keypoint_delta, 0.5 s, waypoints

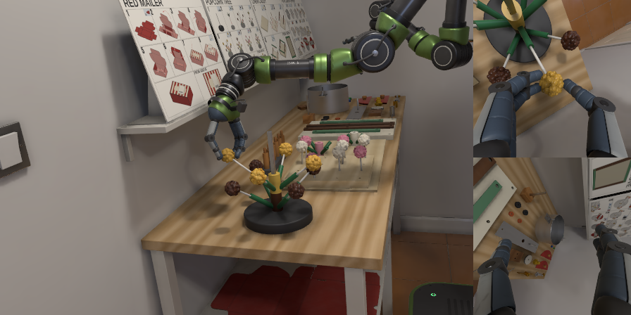R 486 199 1961, -44 52 73, -27 -86 44, 126, tips 0 -75 146, 12 74 147, -12 74 147. L -65 326 1130, -4 95 -30, -80 -21 -57, 30, tips 0 25 145, 12 -22 146, -12 -23 146. Base. Camera 507, -4 29 96, 99 12 0

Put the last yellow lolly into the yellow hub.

R500500500500500500499499499i500500500m500500500 L507504497510503510486497494t500489496i500507498m500508497 B500500500
